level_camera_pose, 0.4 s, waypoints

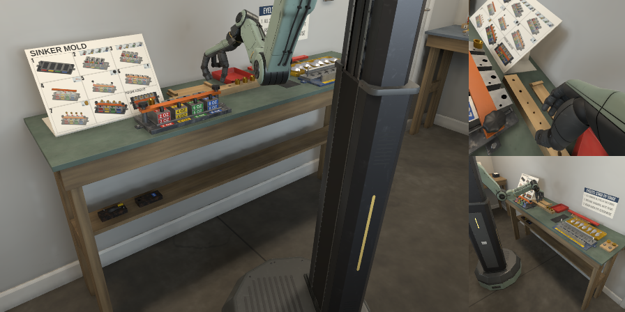R -80 470 1497, -4 100 0, -88 -3 47, 43, tips 19 25 149, 31 87 150, 8 87 150, -13 48 79. Base. Camera 1420, 0 49 87, 100 1 0
R480617624496600500412497547043t500500500i500500500m500500500r500500500 B500500500

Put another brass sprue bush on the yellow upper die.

R505620648498600502422497562042
